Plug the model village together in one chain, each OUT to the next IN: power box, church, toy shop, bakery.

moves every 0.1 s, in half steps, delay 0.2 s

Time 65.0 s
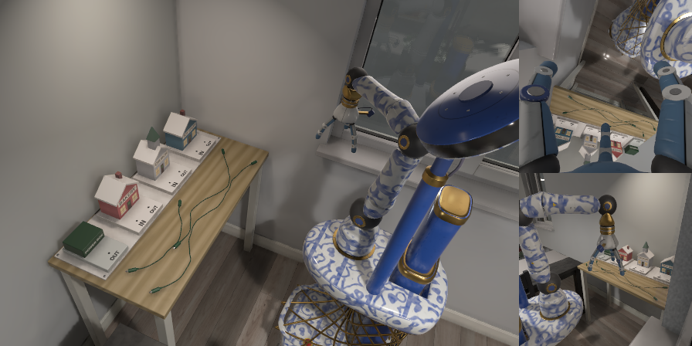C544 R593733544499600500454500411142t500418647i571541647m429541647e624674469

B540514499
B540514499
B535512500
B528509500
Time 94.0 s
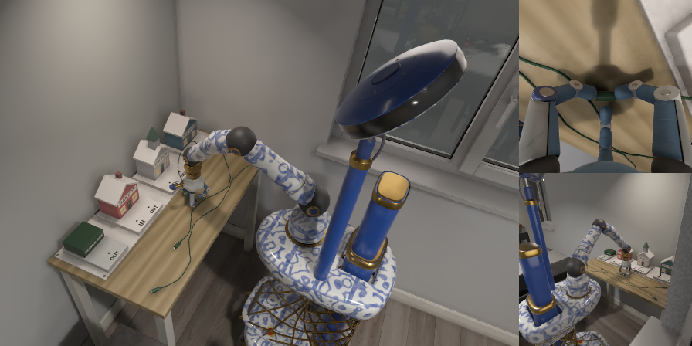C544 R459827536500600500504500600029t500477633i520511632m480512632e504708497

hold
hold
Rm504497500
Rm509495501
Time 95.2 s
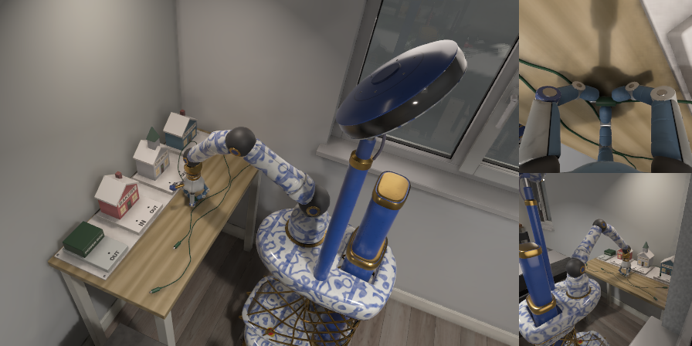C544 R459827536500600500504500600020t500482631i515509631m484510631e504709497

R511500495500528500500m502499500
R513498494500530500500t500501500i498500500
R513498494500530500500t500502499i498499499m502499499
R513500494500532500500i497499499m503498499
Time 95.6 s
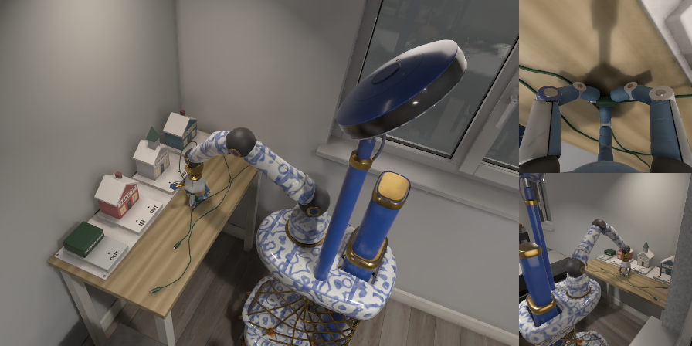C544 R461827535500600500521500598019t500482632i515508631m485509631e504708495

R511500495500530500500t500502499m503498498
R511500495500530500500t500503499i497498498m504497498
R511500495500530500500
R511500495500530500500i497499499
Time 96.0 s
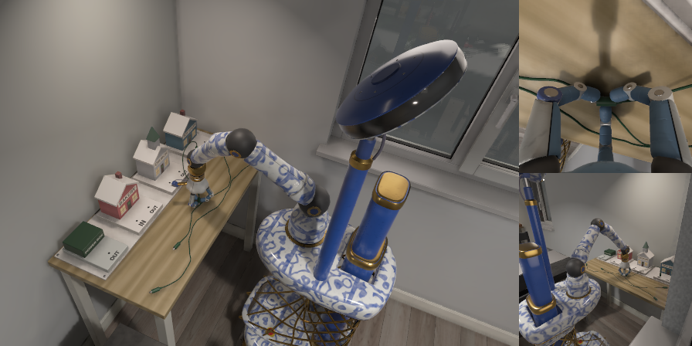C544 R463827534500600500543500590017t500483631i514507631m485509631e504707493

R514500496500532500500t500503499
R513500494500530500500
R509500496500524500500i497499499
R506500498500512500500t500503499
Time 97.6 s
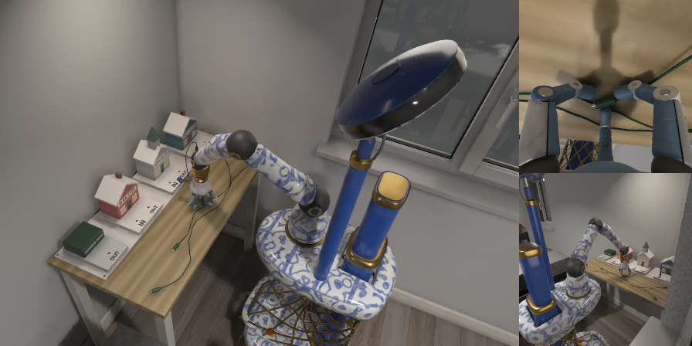C544 R466827532500600500567500574029t500477633i520511632m480511632e504706490

Rm498501501
R501494502498498501500m498501502
R502482504493492503500
R501474506487486506500m500500501
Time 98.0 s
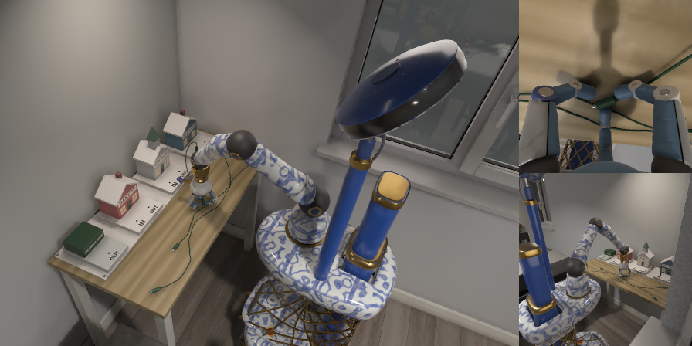C544 R466826532500600498566501575031t500477633i520511633m478512633e505706490

R501478508483480507500m502499499
R500482509480476509500
R500484509478474510500
R500486511478474510500
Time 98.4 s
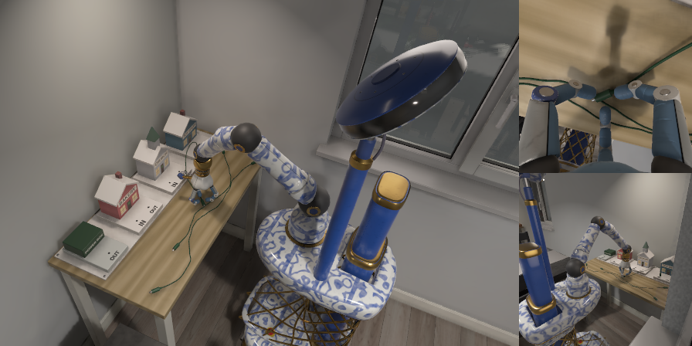C544 R466822534496599487555513582030t500477633i520511633m479512633e508703498

R501488513478476510500
R500488515478476510500
R498490516478476510500
R498492516477476508500
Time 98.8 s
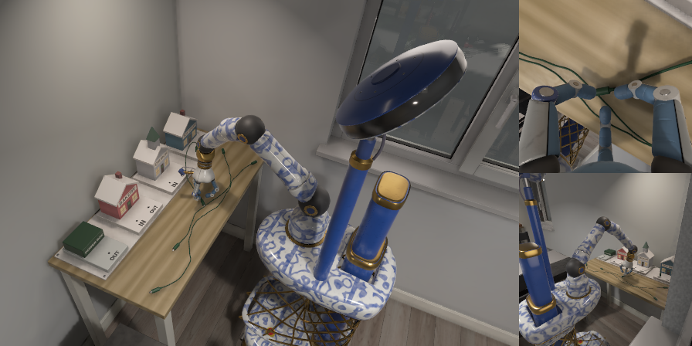C544 R466819536493595471537530588030t500477633i520511633m480511633e511704509

R499492518477476508500
R499494518480476509500
R498496516482478508500
R499496513483482507500
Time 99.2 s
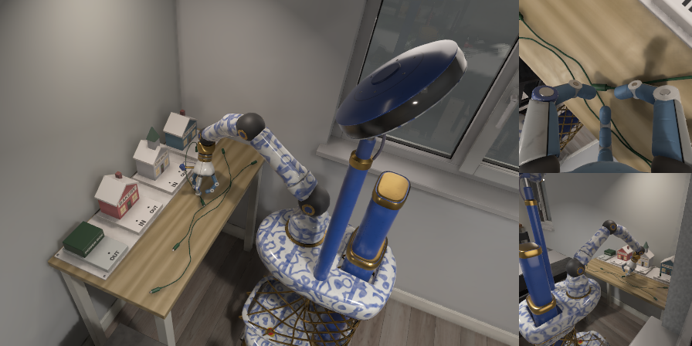C544 R465817539494588453516547587030t500477633i520511633m480511633e511710520

R498498512487486506500
R499498507491490504500
hold
hold
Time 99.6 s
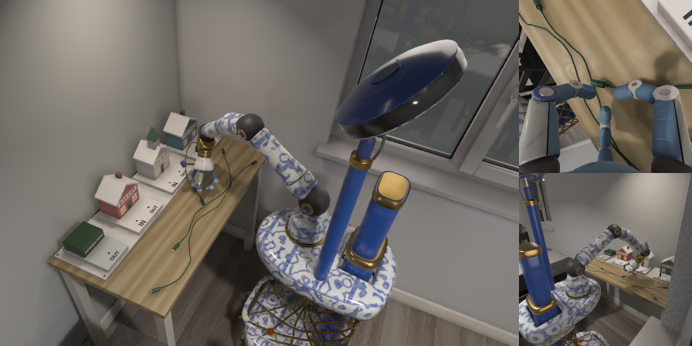C544 R465816541496583445506555583030t500477633i520511633m480511633e511716526

hold
R501504493500490500500
R503506486500480500500
R501508482500472500500
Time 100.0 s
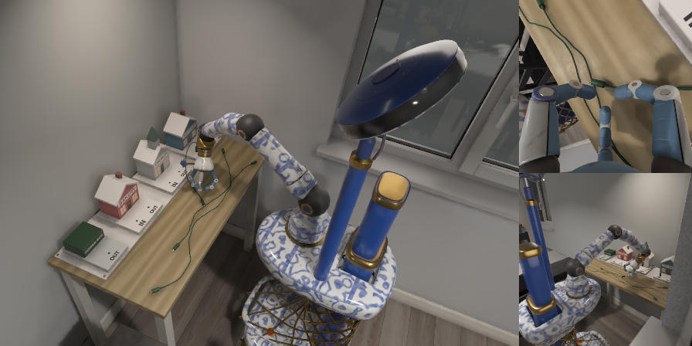C544 R465816541497583445504555583030t500477633i520511633m480511633e511716526

R502512480499468498500
R502514480499468498500
R501516482500466500500
R500518485500466500500
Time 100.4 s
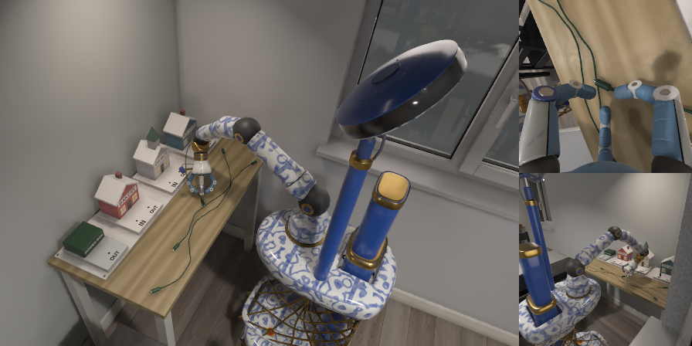C544 R466819536512583446483555581030t500477633i520511633m480511633e508719524

R502520488500468500500
R500522491500478500500
R501522493500488500500
R500518496
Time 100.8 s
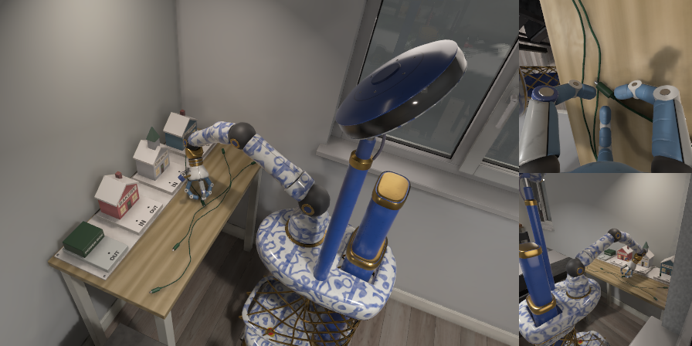C544 R467824534522583449467555576030t500477633i520511633m480511633e504724523

R499514498502498499500
Re492506492
R502508499500500500500i501502501
Rm501502501
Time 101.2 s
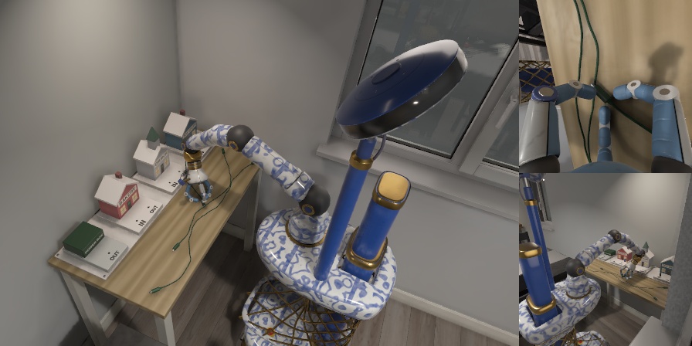C544 R467825534523584450465555576028t500477633i519509632m480510632e503726522

Ri501503502m501503501
Rt500503500i498502501m502502501
R500504500t500505500i496500501m504500501
R500502500t500505500
Rt500504500i496500501m504499501
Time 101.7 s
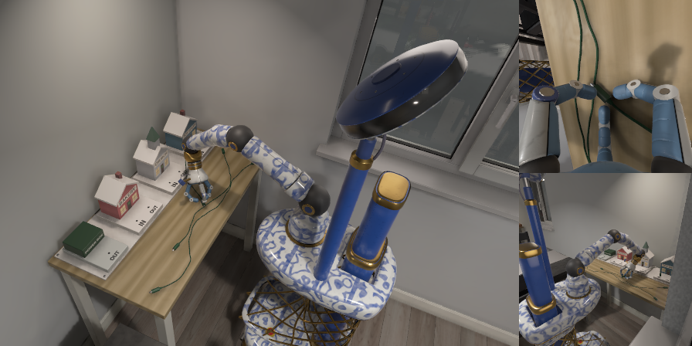C544 R466825534522584450465555576024t500480633i518508632m482509632e503726522

Rt500504500i495499500m505499500
R502504499t500499500i495499500m505499500
Ri495499500m505498500
R501506502i496498500m504498500
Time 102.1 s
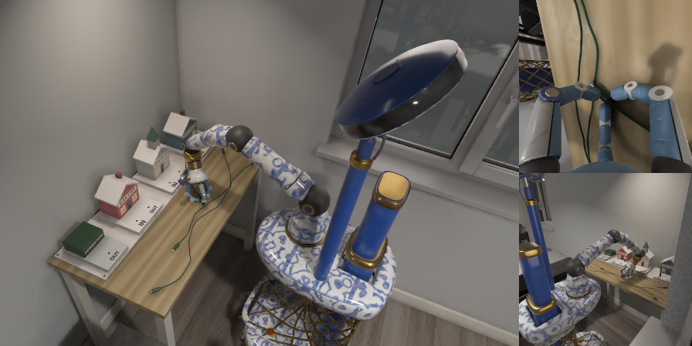C544 R467826534523584450465555576015t500483632i513507632m487507633e503726522

R500506500i496498500m500501500
Ri495499500
R502508499t500503499i497500498m504499498
R502508499t500504498i496499497m506498497
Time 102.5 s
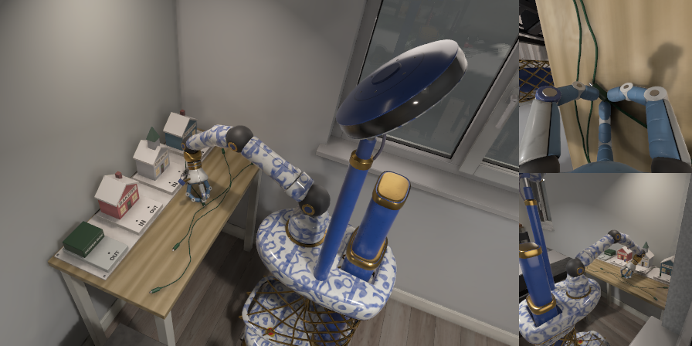C544 R466826534523584450465555576014t500481632i511505633m488506632e503726522

hold
R501498497
R501486497t500501501
R502476499t500502500i497499498m504498498
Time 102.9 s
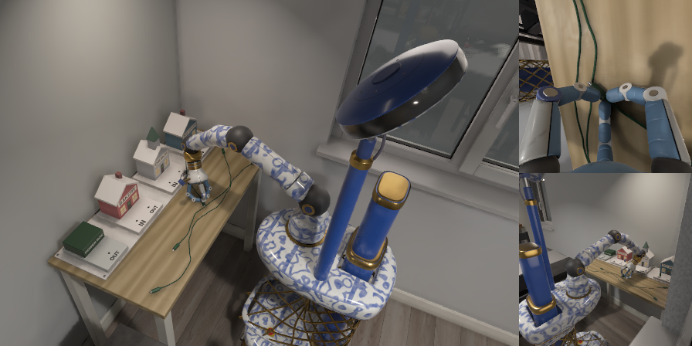C544 R467826534523584450465555576008t500484630i509504631m491505631e503726522

R500468500t500502500i496499498m505498498
R500466500t500503499i495498497
R500466500t500503499i493498497m506497497
R500476500t500504499i492497496m507497496
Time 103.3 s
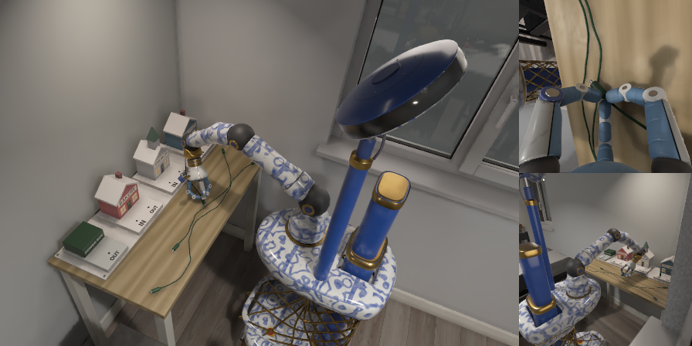C544 R467820534523584450465555576006t500486631i510504631m492504631e504722521

Rt500504499i491497495m508496495
Rt500504499i490496494m509496494
Rt500503499i489496493m511496493
Rt500503499
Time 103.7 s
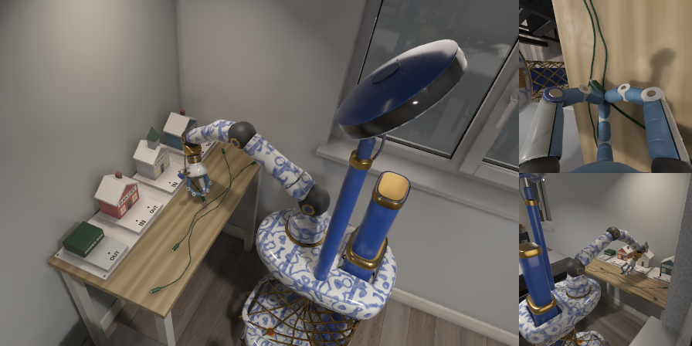C544 R467817534523584450465555576002t500490629i509502632m491502632e505720521

R500498500t500504499i488496492m513496492
R499486503507498506500t500504498i487495491m514495491
R498474505514494512500t500505498i486495490m515495490
R498464510518492516500t500506497i485494489m515494489
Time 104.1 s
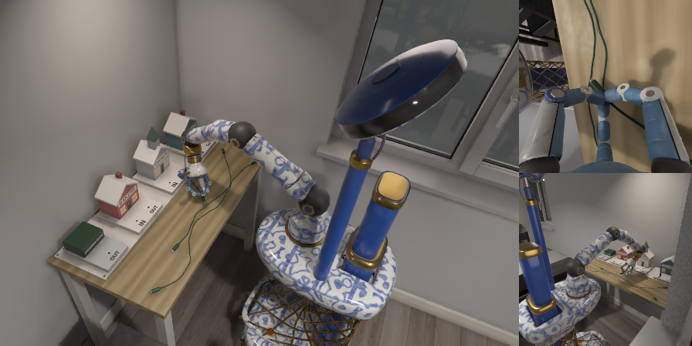C544 R466816534522585452464553577001t500491630i509502633m492502633e505719520

R496458515522490521500t500506496i484494488m516494488
R493456518525488522500
R491458519527488521500t500507496
R489462524527490521500
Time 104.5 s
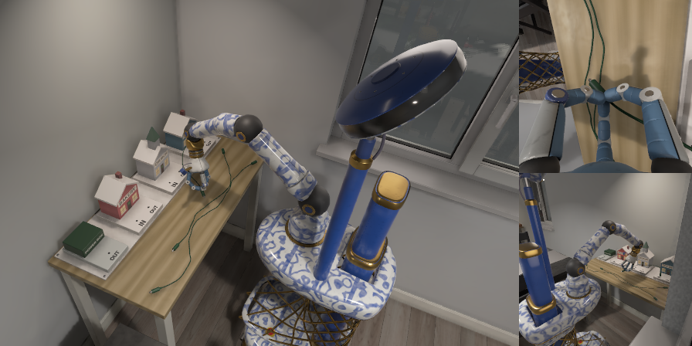C544 R465806538510595470450531581001t500491630i508502633m492502633e511706514

R490464528527488521500
R490468528525488522500
R489470531525490522500m517493487
R488474532527490521500
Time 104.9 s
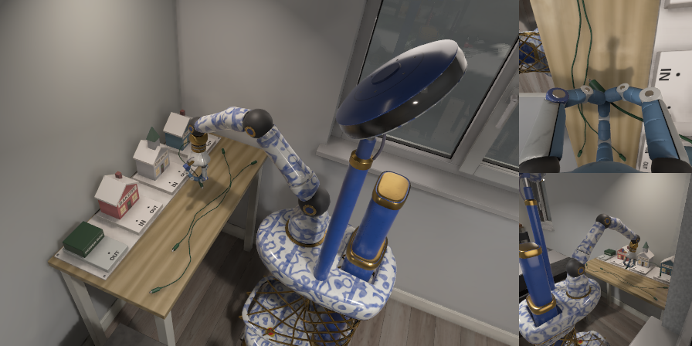C544 R462799545496599489440507580001t500492630i508502633m492502633e518696508

R486476532527488521500
R486480534525488522500i483493487
R487484536525490522500
R485486535527490523500
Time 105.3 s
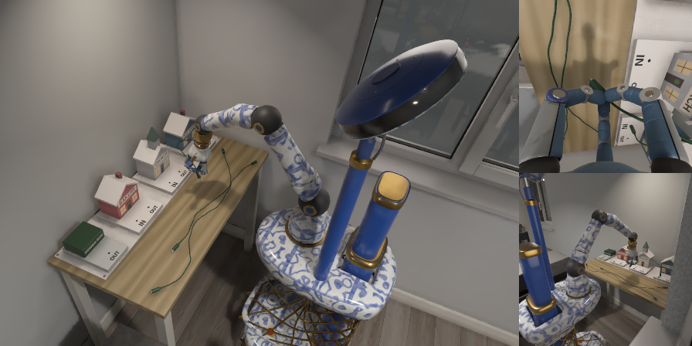C544 R459795551482598505435485575001t500492631i508502634m492502634e524691505

R482488534527488523500t500507495
R484492533525488522500
R484494533525488522500
R483498531525488522500
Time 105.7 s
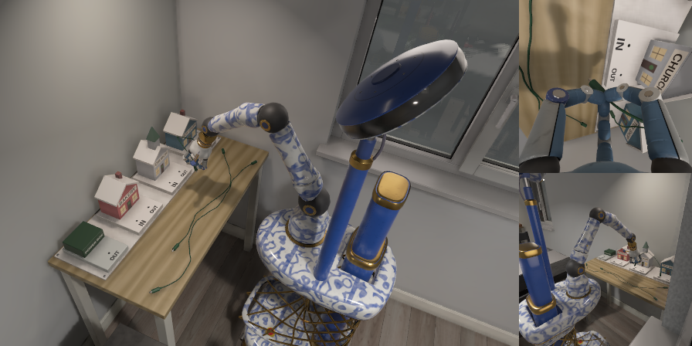C544 R455793560465591521434460564001t500492631i508502634m492502634e529688505

R482502529525490522500
R484504524524492520500
R487506516521492517500
R490506511514492513500
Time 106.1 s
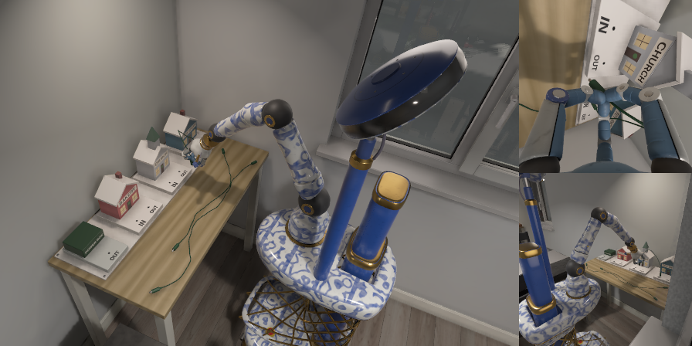C544 R451792566449579534438439550001t500492631i508502634m492502634e532688510

R492504508508496509500
R496502502504498505500
hold
hold
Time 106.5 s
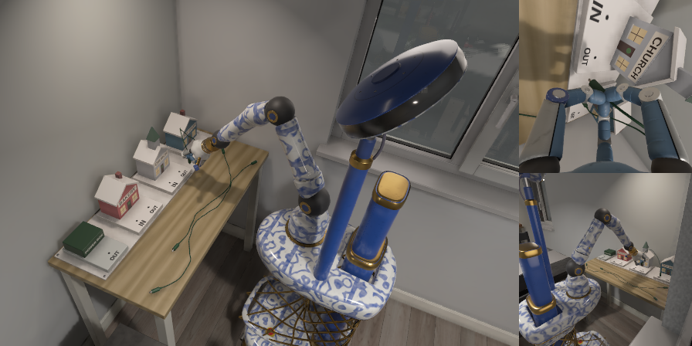C544 R449793568443573538441431542001t500492631i508502634m492502634e534689515

R486512497502500504500
R472526495504500505500
R463536494505500507500
R461540495506500508500
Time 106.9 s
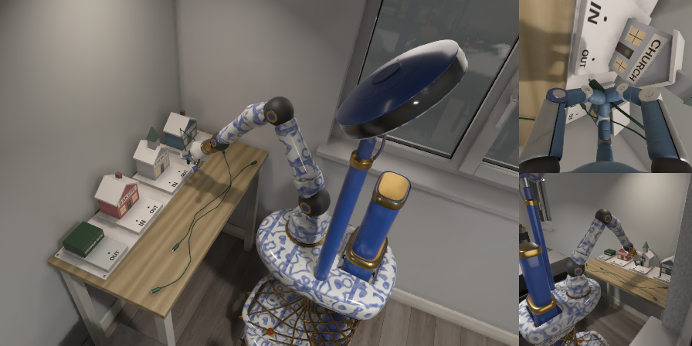C544 R446796568441571539442430541001t500492631i508502634m492502634e531691516

R470538500505500507500
R478532505504500505500
R487522506502500506500
R494514507502500506500
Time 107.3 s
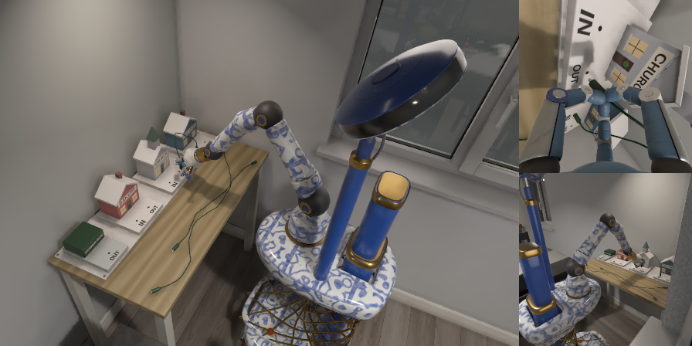C544 R439804568438567541445426539001t500492631i508502634m492502634e524698520

R498506505
hold
hold
hold
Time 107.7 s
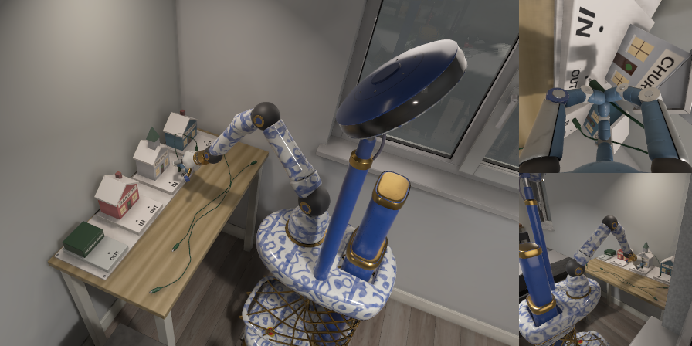C544 R438805569437565542447424538001t500492631i508502634m492502634e523700522

R498508505
R498514510
R498514510
R499508507
R499506507
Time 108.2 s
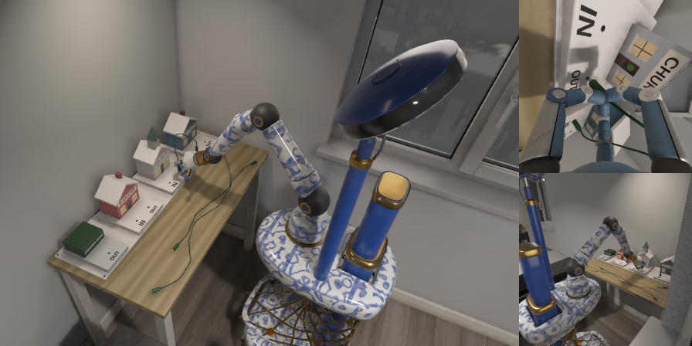C544 R438807570437565542447424538001t500492631i508502634m492502634e522702524

R498506505
R499508503
R500510500
hold
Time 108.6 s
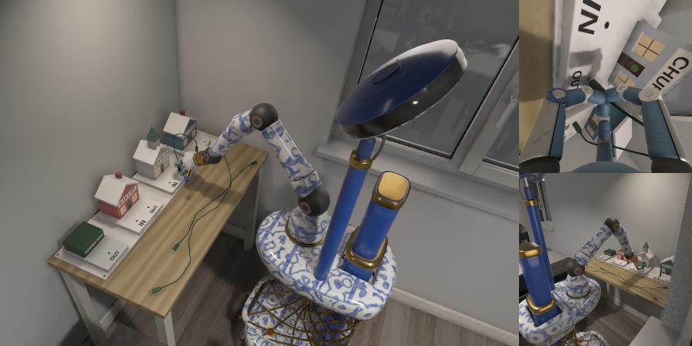C544 R437809571437565542447424538001t500492631i508502634m492502634e522703525

hold
R502512499499500498500t500509494i481492484m519492484
R504520498t500511492i478490480m522490480
R501524497t500511491i478489479m523489479
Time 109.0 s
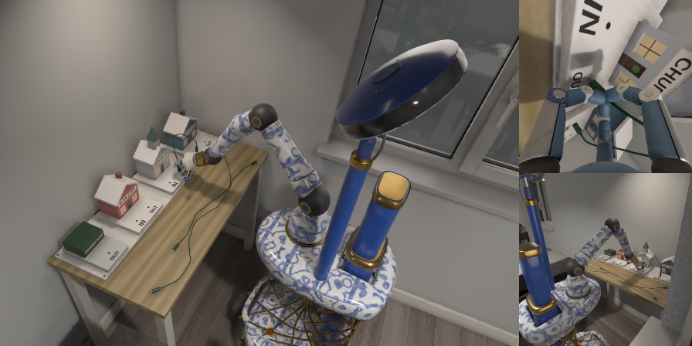C544 R437810571437565542447424538000t500492630i508502634m492502634e521704525

R501524497i477489479
R500526500t500511492
R500522500e499514513
R501522497
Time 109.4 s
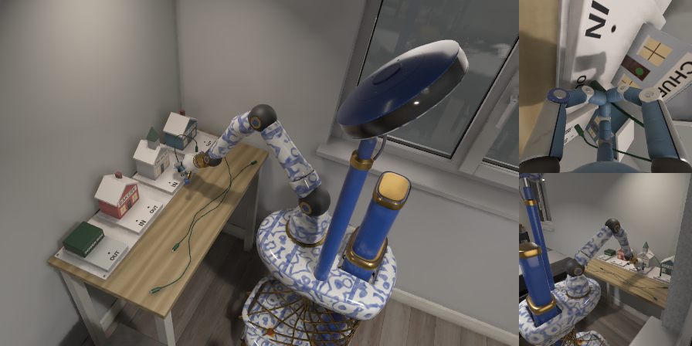C544 R437812571436565542447424537000t500493630i508503634m492503634e520705526

R501520497
R499512498
R499504498
hold
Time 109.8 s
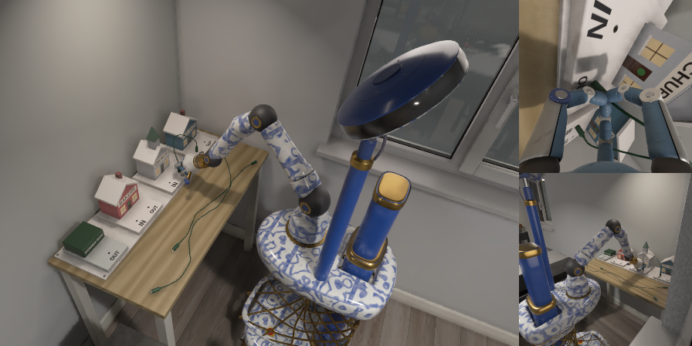C544 R437812571437565542447424538000t500494630i508504634m492504634e521705527

Rt500511491m524487478
Ri477488478
hold
R499504498t500510491m523487479
Rt500504495i484492485m516491485
R501502497t500493500i499501494m501500494
R503500497t500485503i510507498m490507498
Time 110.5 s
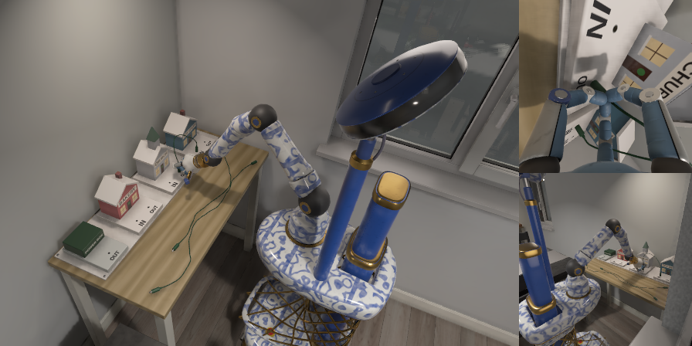C544 R437812571437565542447424538000t500494631i508503634m492504634e521705527

R506496493t500484504i512509499m487509499
R511486491t500489502i512508501m488508501
R517482488i506504501m494504501
R529474485500498500500i502501500
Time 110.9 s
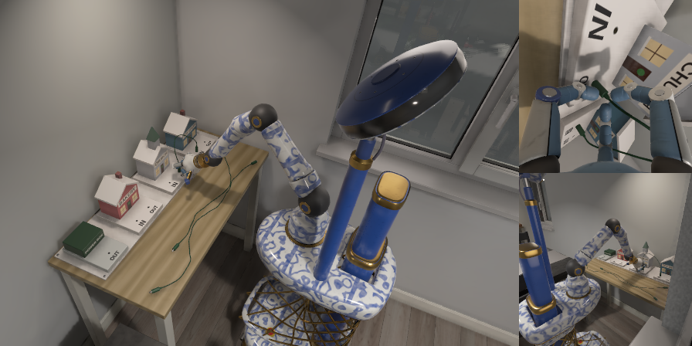C544 R439811570437565542447424538027t500478633i518511632m481511632e522703526

R536466487501496497500m500500501
R536470493506488489500i499499500m501499500
R530478498512478482500
R528482505515474478500
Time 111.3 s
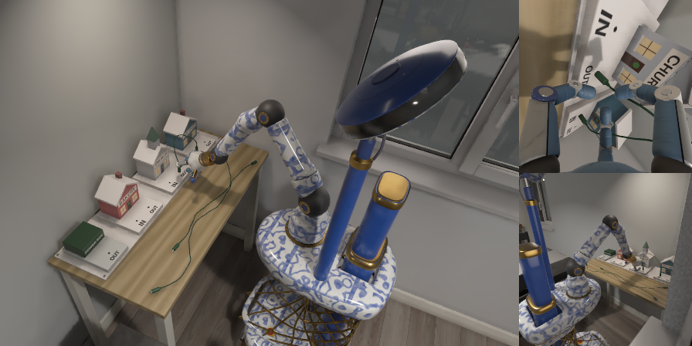C544 R446804567438567540440426531030t500477633i520512632m480512633e528697523

R530482509515474478500
R531484511515472478500
R529486511514472477500
R531490515514474477500
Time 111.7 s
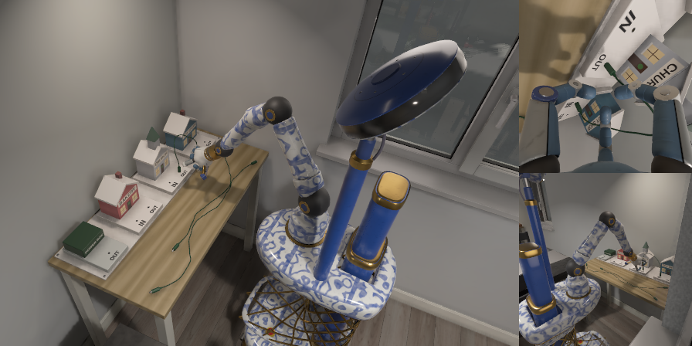C544 R452801569440572536427433512029t500477633i519511632m480511632e534692521

R529490518515474478500
R528492520513474479500
R527492523513474479500
R527494523515474478500
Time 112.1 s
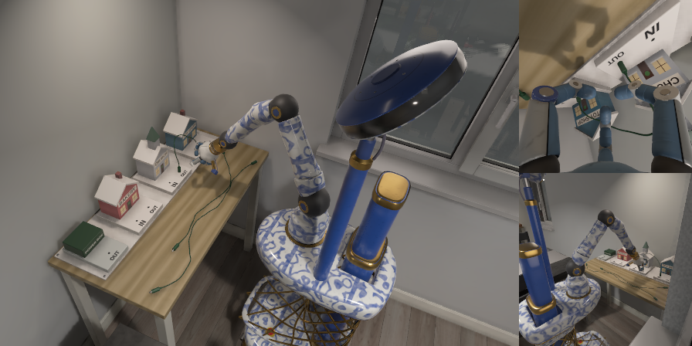C544 R459799572446578532416446490029t500477633i519511632m480511632e539690522

R528496525514472477500
R526496526514472477500
R526498526515474478500
R525500526513474479500
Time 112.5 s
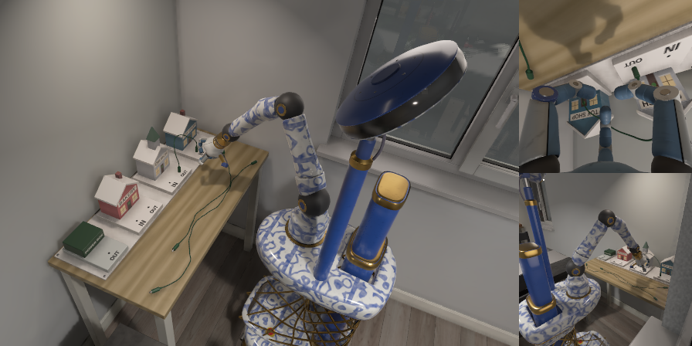C544 R465798577453583530413463467029t500477633i519511632m480511632e543690525

R525500528513474479500
R526502530515474478500
R523504527515472478500
R521506528515474478500
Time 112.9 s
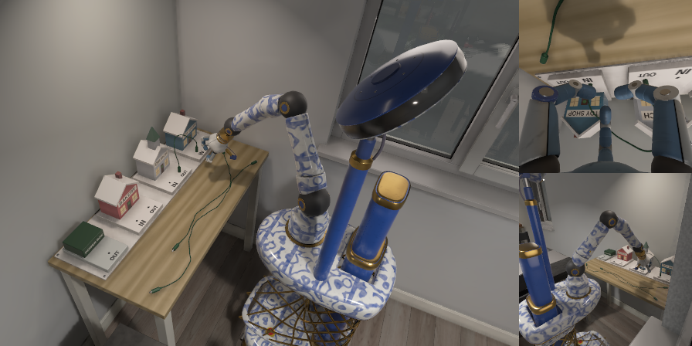C544 R470798583460586531418481446029t500477633i519511632m480511632e545691528

R522506530515474478500
R522506530515474478500
R522506530515474478500
R519508529515474478500
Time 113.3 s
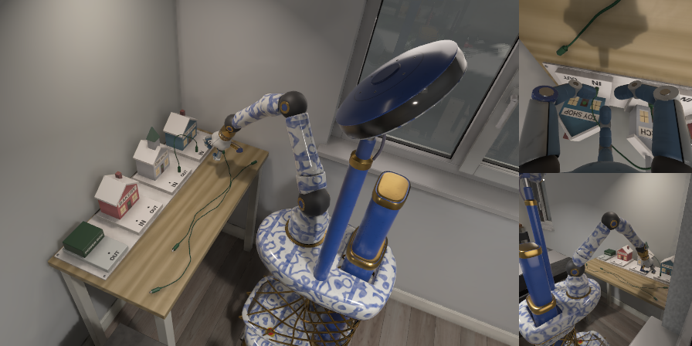C544 R475800590468589533429500429029t500477633i519511632m480511632e546693531

R519510529515474478500
R519512529515474478500
R517514530515474478500
R515514529515472478500
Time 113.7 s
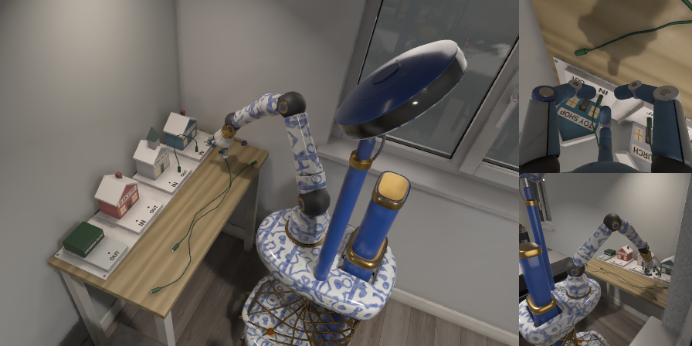C544 R480802596475590537446519418029t500477633i519511632m480511632e545695533

R515516529515472478500
R514516527515474478500
R511518526515474478500
R510520524515474478500
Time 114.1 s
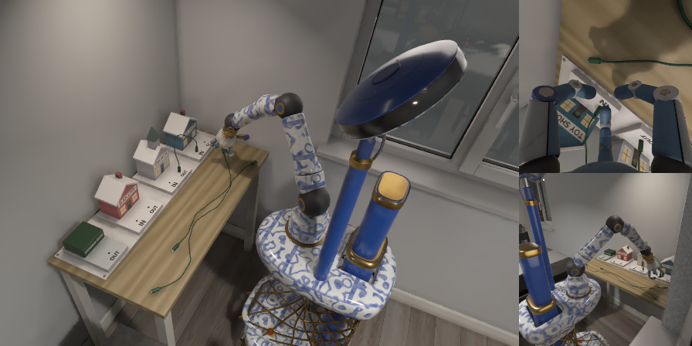C544 R483806603481589542469535412029t500477633i519511632m480511632e542698536

R508520525515474478500
R507522521515474478500
R506524519515474478500
R502522514514476481500
